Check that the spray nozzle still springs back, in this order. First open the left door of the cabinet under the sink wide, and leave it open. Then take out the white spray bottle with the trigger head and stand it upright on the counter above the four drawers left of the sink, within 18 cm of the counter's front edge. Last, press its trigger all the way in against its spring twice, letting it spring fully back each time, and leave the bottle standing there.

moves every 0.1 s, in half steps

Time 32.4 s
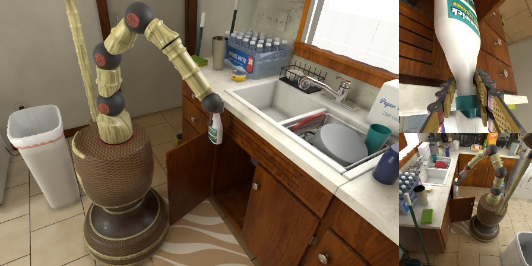C535 R529658533516557581402499520032e446546497

R473386532501492497500
R471386537503494497500
R470388542502494499500
R470392546502492499500
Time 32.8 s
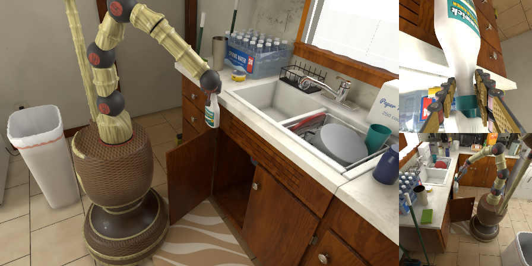C535 R523636541512557581401499515032e430539503

R472394550501492497500
R474396553501492497500
R474398560502492499500
R477404565502492499500
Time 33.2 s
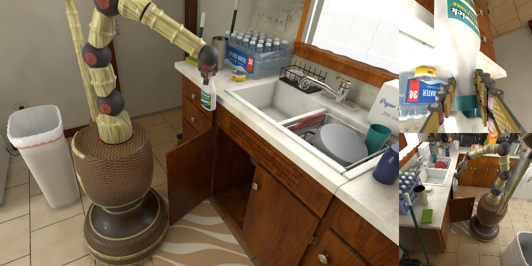C535 R518616552507557582400499509032e418534507

R482410574503492497500
R491414578503490497500
R499422586502490499500
R510432590502490499500
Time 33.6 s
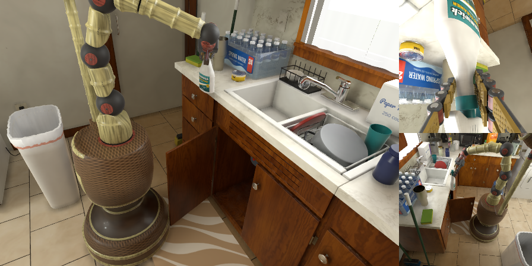C535 R516600569501557582400499502032e414533509

R519442597504492498500
R527452600504492498500
R533466599502492499500
R538482595501492497500
